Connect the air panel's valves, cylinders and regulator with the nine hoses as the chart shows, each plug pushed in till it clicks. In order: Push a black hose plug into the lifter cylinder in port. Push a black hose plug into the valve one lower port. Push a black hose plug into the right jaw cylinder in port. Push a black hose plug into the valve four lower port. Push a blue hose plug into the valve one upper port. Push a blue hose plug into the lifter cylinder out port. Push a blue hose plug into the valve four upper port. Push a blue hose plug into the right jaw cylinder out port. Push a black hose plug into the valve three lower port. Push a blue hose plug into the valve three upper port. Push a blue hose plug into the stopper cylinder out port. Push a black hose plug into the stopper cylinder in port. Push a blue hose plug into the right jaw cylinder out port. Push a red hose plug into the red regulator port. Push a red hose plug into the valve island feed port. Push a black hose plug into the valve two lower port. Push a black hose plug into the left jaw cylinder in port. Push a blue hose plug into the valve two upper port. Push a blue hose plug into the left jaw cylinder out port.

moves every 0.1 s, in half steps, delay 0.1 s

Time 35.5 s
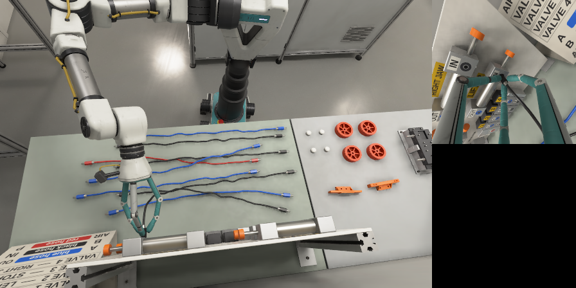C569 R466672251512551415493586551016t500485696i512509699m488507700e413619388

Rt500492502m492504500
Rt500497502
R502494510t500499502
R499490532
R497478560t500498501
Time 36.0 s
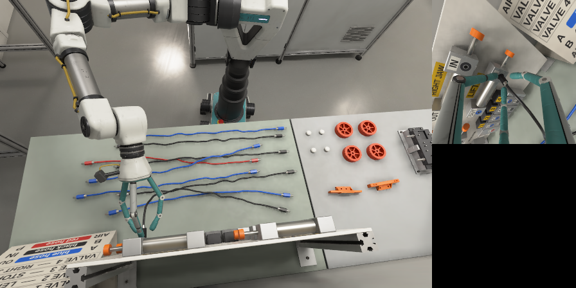C569 R466672251512551415493586551035t500476699i520512699m479512699e412620389

R499454587502496500500t500501500
R518448600506490503500e465508572
R553468595511480506500e479502549
R587502582517470507500e493496519
R612530565521464507500
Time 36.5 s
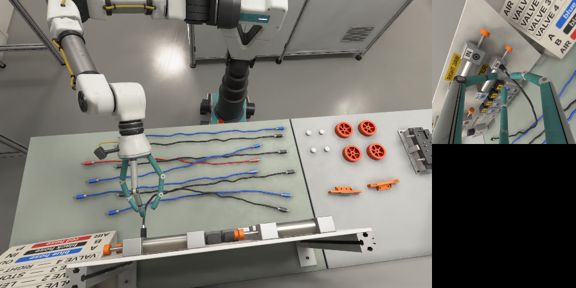C569 R470665268516554418488584553034t500477700i520511699m479512699e407620400

R621544556521460507500
R624550551521460507500
R624554549523460509500
R624554547523460509500e531490444
R626554547523460511500
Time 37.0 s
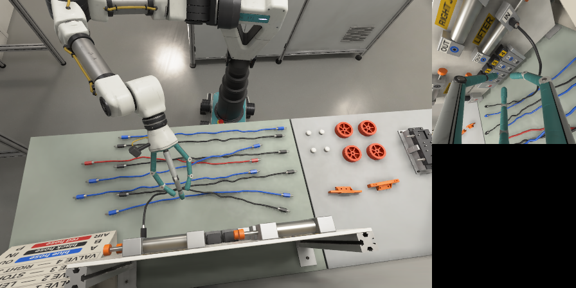C569 R494676279533567433469574559034t500477700i520511699m479512699e412618392

R626554547525462512500
R626554547522464513500
R627556545518466513500
R627558545514466512500e560498424
R627560545511468510500e562502426
